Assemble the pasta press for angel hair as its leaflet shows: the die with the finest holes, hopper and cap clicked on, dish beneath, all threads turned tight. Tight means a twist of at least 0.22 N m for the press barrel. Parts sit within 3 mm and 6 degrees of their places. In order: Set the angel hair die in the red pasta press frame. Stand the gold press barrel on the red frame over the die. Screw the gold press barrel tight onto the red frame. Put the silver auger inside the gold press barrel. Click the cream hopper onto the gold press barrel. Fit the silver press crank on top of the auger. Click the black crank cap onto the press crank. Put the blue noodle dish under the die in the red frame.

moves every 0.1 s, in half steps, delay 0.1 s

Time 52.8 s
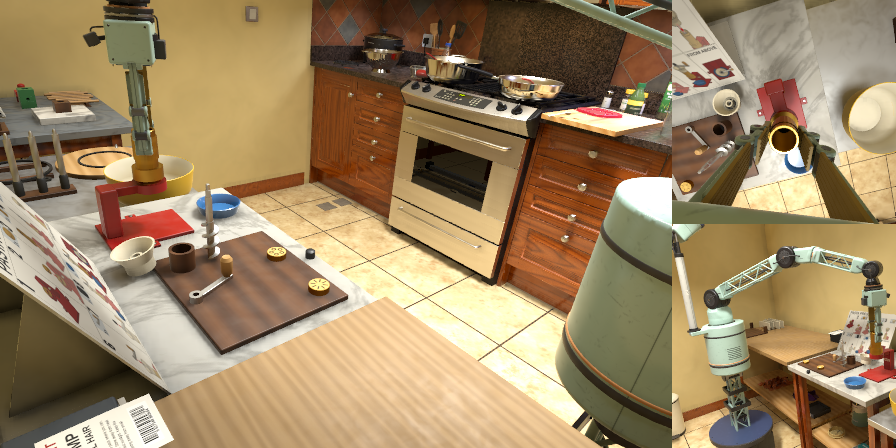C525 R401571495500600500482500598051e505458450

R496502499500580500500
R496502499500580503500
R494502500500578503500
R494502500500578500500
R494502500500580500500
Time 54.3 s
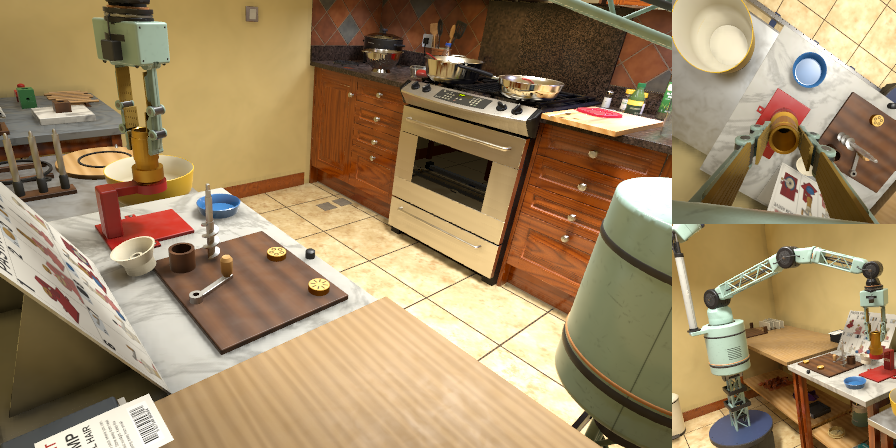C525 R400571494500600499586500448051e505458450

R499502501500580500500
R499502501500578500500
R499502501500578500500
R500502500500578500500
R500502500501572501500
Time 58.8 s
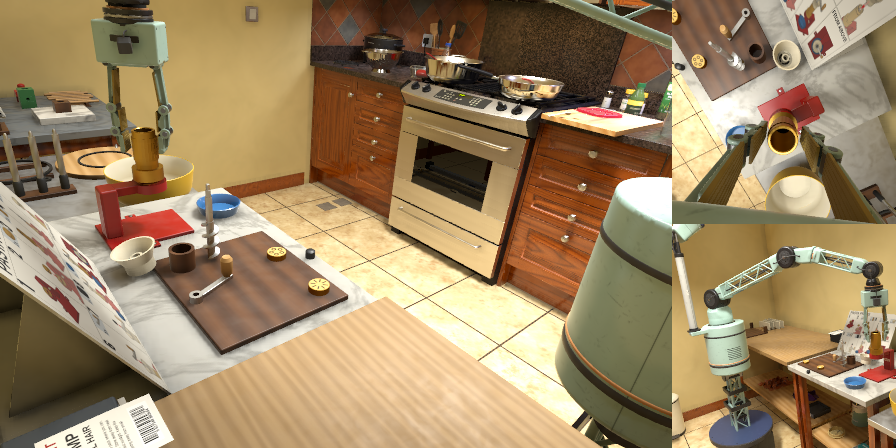C525 R400572494500600500401500486066e505458449

R500502500500422500500
R500500500500424500500
R500498500500432500500
R500500500500446500500
R500502500500472500500
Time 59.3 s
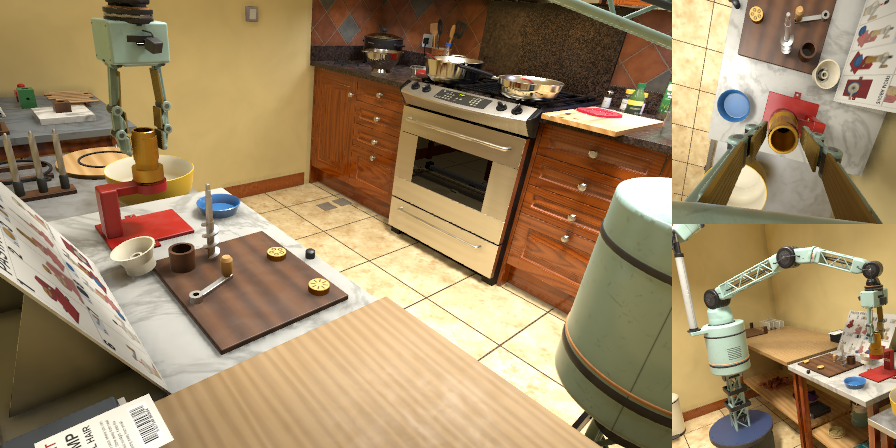C525 R400572494500600500434500425066e505458450

R500500500500492500500
hold
R500500500500502500472
R500500500
hold
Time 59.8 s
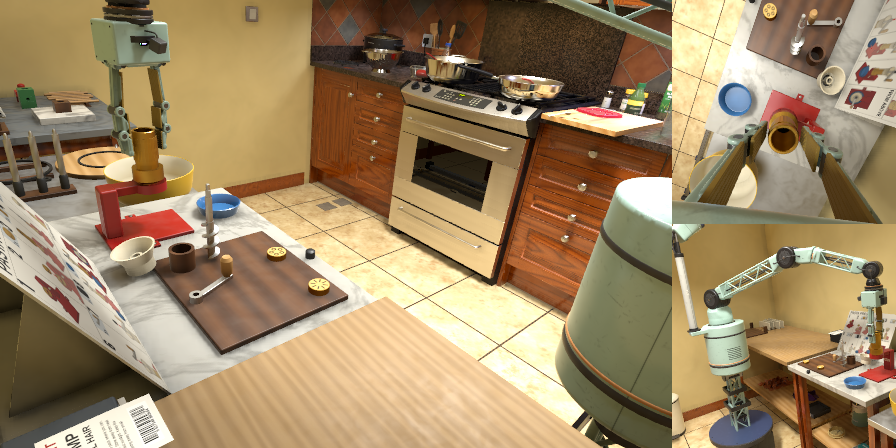C525 R400572494500600500440500420063e505458450

hold
hold
hold
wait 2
R499500499500534500500
R499500499500568500500
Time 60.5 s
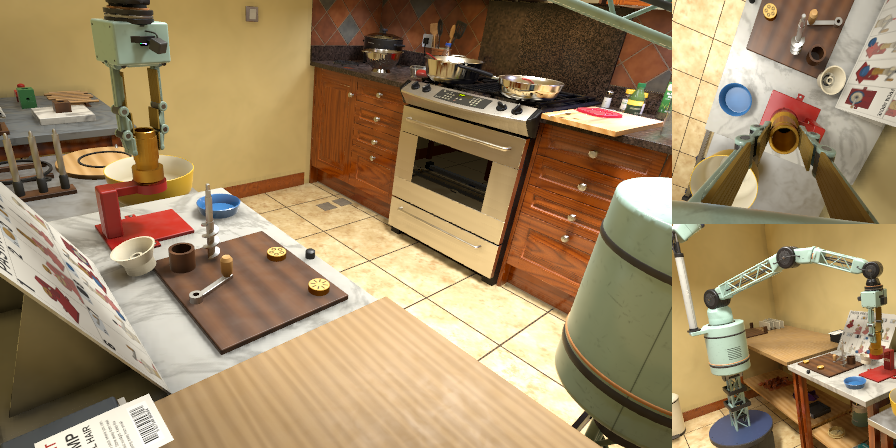C525 R400572495500600500437500423051e505458450

R499500499500578500500
R499500499500578500500
R499500499500580500500
R497500497500580500500
R497500497500578500500
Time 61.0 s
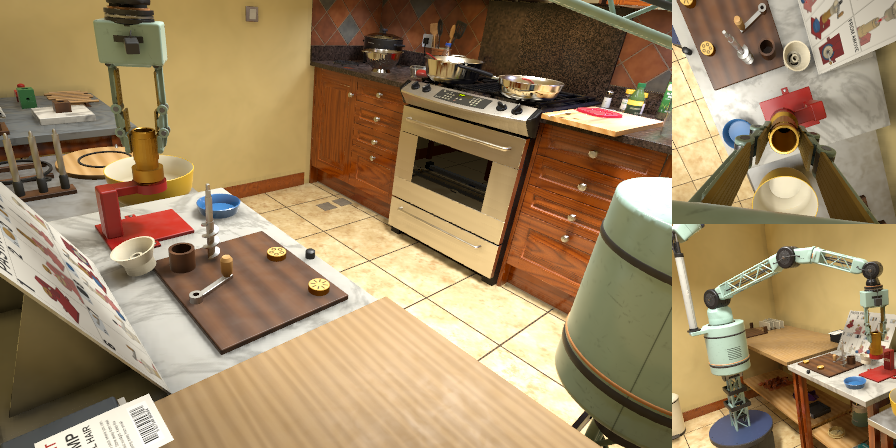C525 R400572495500600500401500487051e505458450

R497500497500578500500
R497500497500580500500
R497500497499580501500
R497500497499578501500
R496500499499578501500
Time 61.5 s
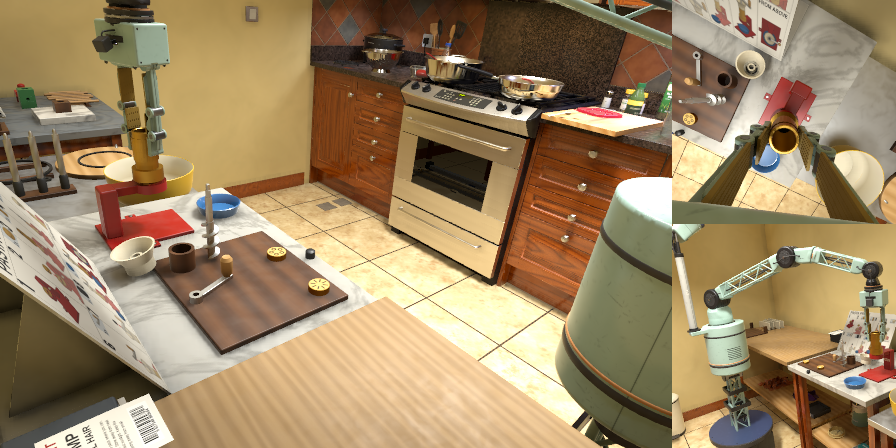C525 R401572495500600500419500559051e505458449

R496500499500580500500
R496500499499580501500
R494500497499578501500
R496500499499580501500
R496500499499580501500
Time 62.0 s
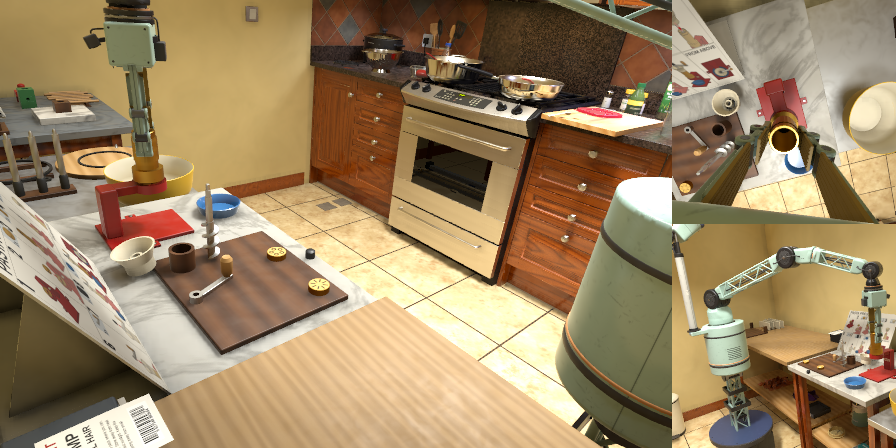C525 R401572495501600500482500598051e505458449

R494500500500578503500
R494500500500578503500
R494500500500580500500
R494500500500580500500
R494500500501580501500
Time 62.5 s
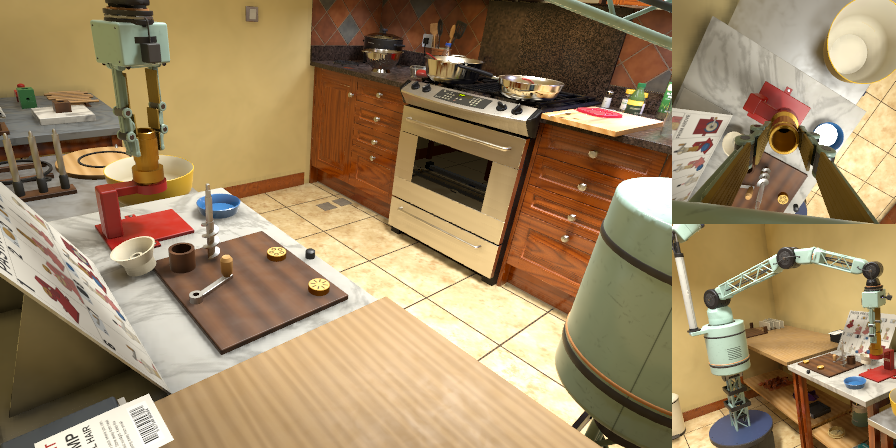C525 R401572494501600499555500583051e505459450

R496500501503578503500
R496500501501578501500
R496500501500580500500
R496500501500580500500
R496500501501578501500
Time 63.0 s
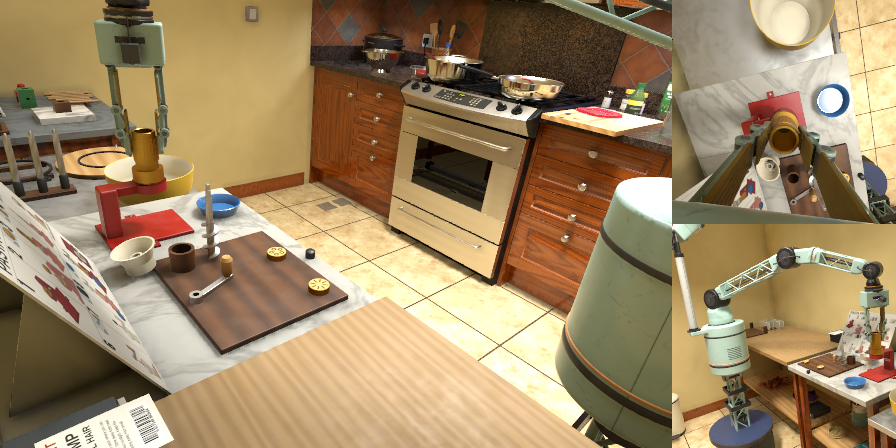C525 R400572494501600499598500522051e505459450

R496500501501578501500
R496500501501580501500
R497500503501580501500
R499500501500580500500
R499500501500578500500
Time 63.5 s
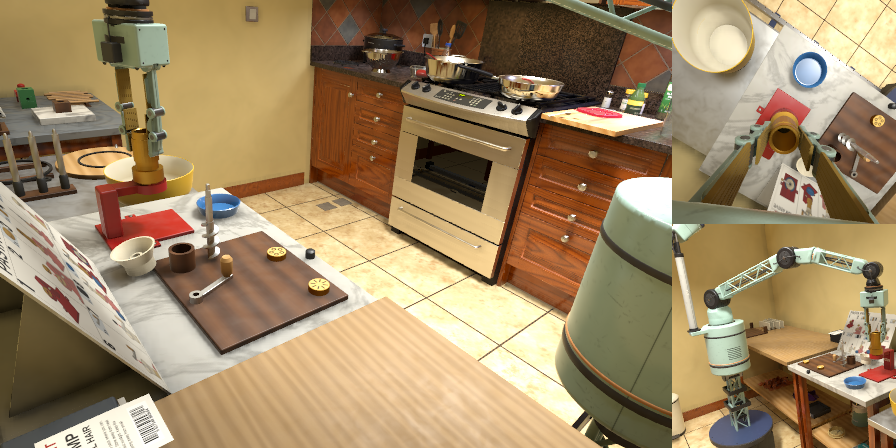C525 R400572494500600500586500448051e505459449

R499500501500578500500
R499500501500580500500
R499500501500578500500
R499500501500578500500
R500500500500574500500
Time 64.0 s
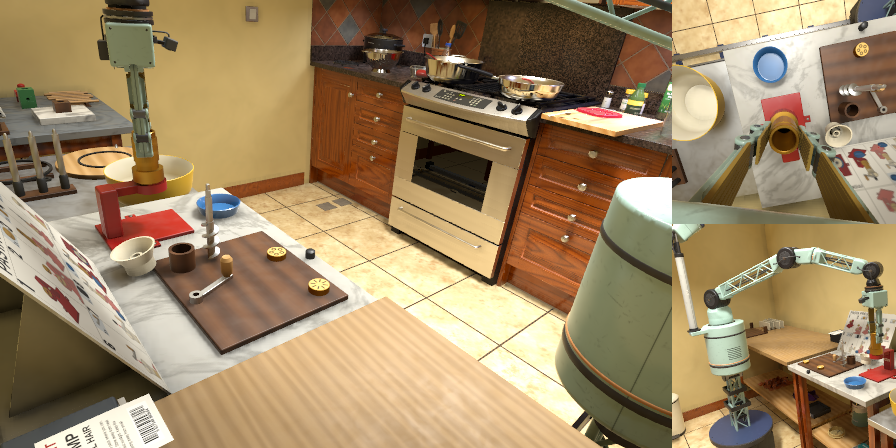C525 R400572494500600500526500403051e505459450

R500500500500566500514
R500500500500544500500
R500500500500518500500
hold
hold
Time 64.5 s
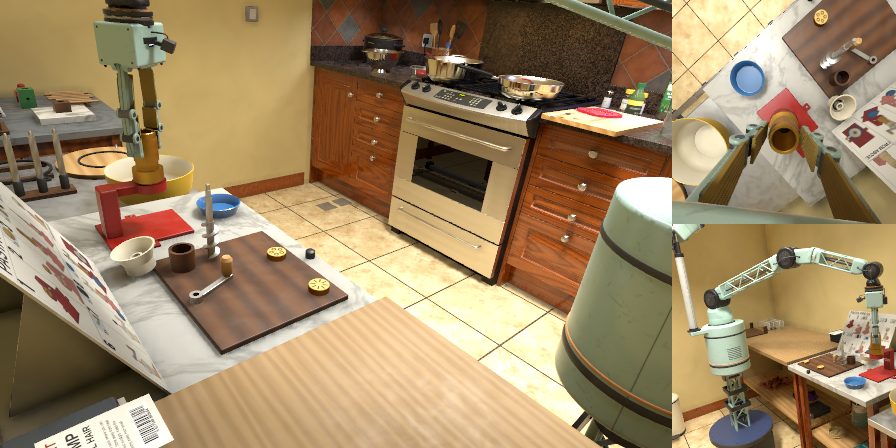C525 R400572495500600500483500401065e505459450

R500500500500478500500
R500500500500444500500
R500500500500424500500
R500500500500420500500
R500500500500420500500
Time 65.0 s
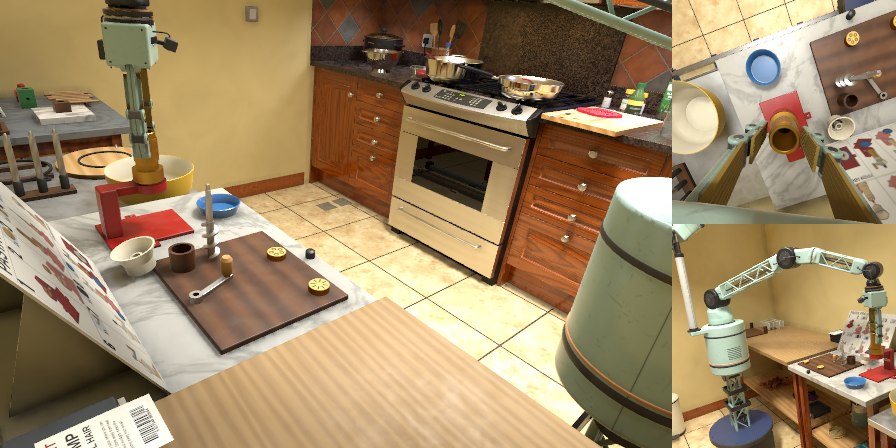C525 R400572495500600500527500404065e505459450

R500500500500422500500
R500500500500422500500
R500500500500420500500
R500500500500420500500
R500500500500422500500
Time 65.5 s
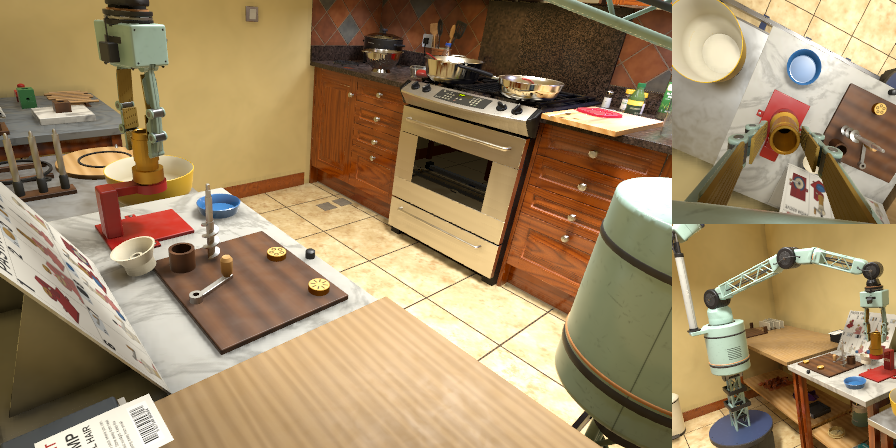C525 R400572495500600500587500450065e505459450

R500500500500422500500
R500500500500420500500
R500500500500420500500
R500500500500426500500
R500500500500434500500
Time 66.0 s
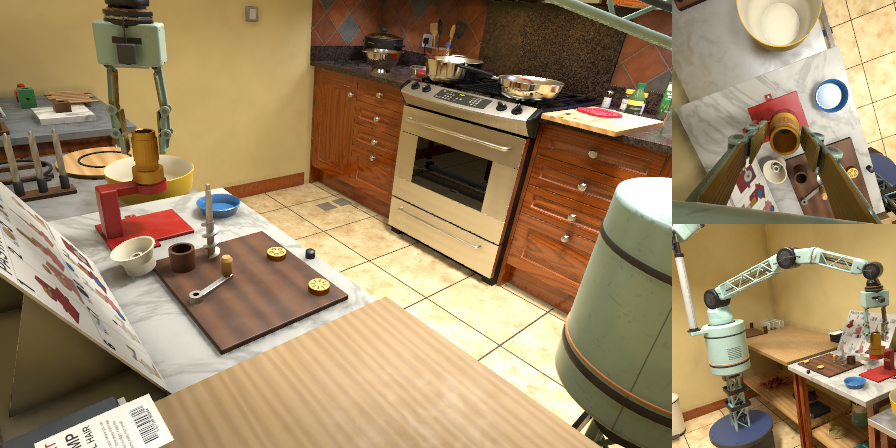C525 R400572495500600500597500525065e505459450

R500500500500454500500
hold
R500500500500498500500
R500500500500500500472
hold
hold
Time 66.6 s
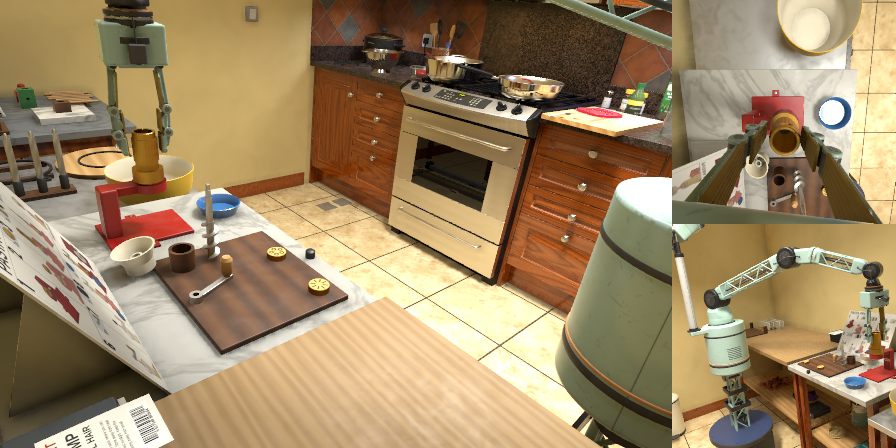C525 R400572495500600500586500550065e505459450

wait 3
R499500499
hold
hold
R499500499500532500500
R499500499500566500500
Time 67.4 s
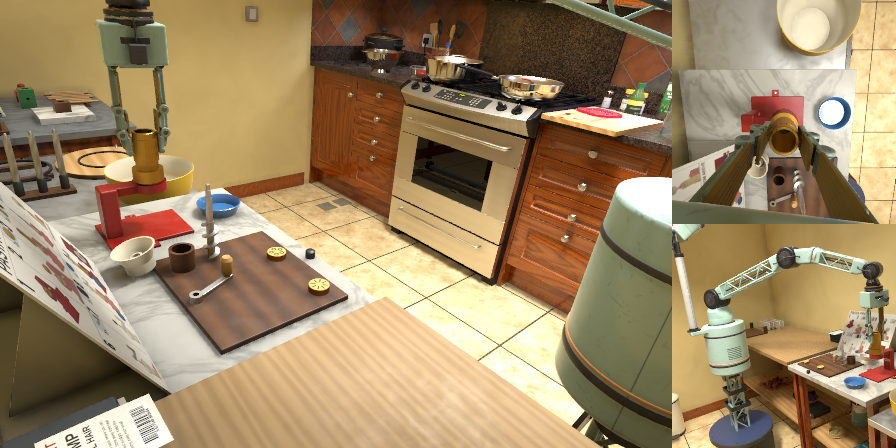C525 R400572495500600500586500550051e505459450

R499500499500576500500
R497500497500572500500
R497500497500562500500
R497500497500550500500
R497500497500540500500
